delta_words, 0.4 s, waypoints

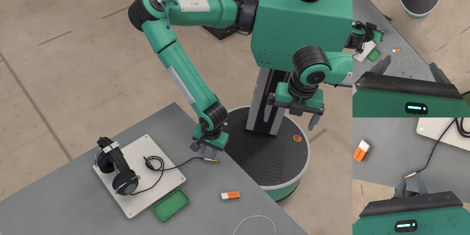R 112 1054 683, 1 100 0, -89 1 46, 30. L 309 768 601, 0 100 0, 97 0 -26, 110. Camera 1112, 0 78 62, 100 0 0

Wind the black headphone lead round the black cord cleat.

R down 1 cw 53 tipleft 1 L right 0 tipaway 0
